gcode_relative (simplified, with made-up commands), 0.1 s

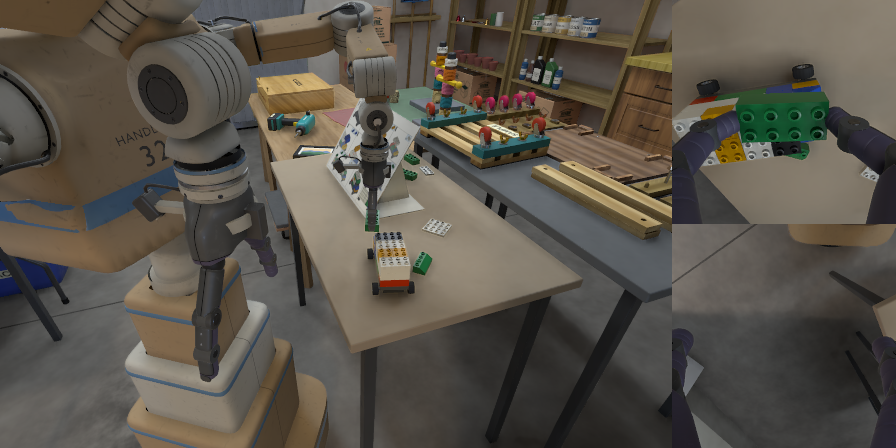R 319 -261 306, 0 0 -100, 0 100 0, 126, tips 0 -74 146, 0 74 147. L 379 218 143, -1 0 -100, -15 99 1, 57, tips 0 36 145, 0 -37 146. Base. Camera 500 -519 604, -23 81 -54, 97 25 -3

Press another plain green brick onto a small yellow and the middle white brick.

T1 G91 G1 X0.0 Y-0.4 Z-0.1
T2 G91 G1 X10.8 Y-13.6 Z-3.3 A0.0 B0.0 C1.8 S42.1
